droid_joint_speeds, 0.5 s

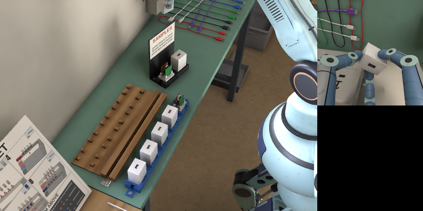R joints 40 41 71 1 57 -92, 473 -419 149, 5 -11 -99, 62 79 -6, 34, tips 0 -24 146, 22 12 146, -23 12 146. Torso joints 292. Base. Camera 215 805 1031, 15 -63 -76, -97 -23 0

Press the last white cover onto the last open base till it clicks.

[-0.11, -0.52, 0.44, 0.01, 0.06, -0.10, 0.87, 0.000, 0.006, -0.003, -0.010, -0.003, -0.006, 0.008, -0.001, -0.004, 0.000, 0.000, 0.000, 0.000]
